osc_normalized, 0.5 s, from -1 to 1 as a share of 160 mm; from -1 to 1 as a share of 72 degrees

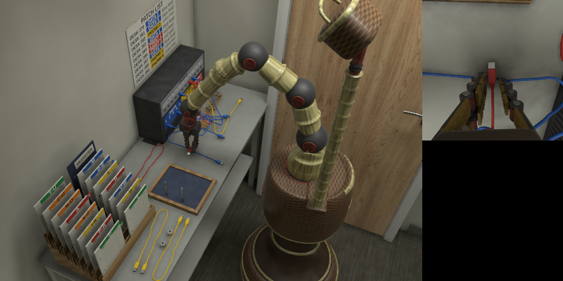R 575 -93 834, 3 -12 -99, 99 -16 5, 24. Camera 165 1292 2308, 16 -69 -71, -98 -22 0

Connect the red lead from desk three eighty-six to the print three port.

[-0.005, -0.006, 0.004, 0.000, 0.000, 0.000, 0.64]
